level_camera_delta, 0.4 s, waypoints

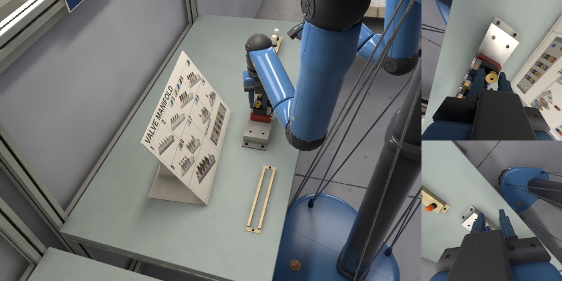R 288 813 1134, 0 100 0, 64 0 -77, 33. L 87 842 939, 0 100 0, -100 0 -4, 33. Base. Camera 953, -6 73 68, 100 9 0

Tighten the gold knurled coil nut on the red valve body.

L500499500500501500467 B500500500
